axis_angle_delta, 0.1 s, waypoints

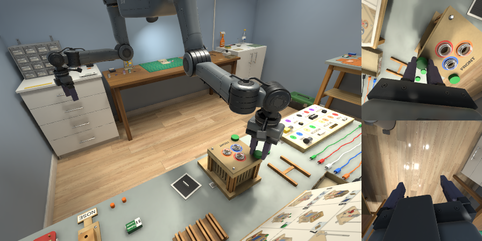R 393 -314 174, 0 0 -100, 0 -100 0, 94. L 177 676 140, 0 0 -100, -3 -100 0, 29. Base. Camera 664 773 565, -62 -57 -54, -65 76 -5

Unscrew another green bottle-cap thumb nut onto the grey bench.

right position: 0.0 0.0 0.1
left position: -0.1 0.1 0.0; rotation: 0.00 0.00 1.00 16.3; gripper: 1.9
base: 0.0 0.0 0.0
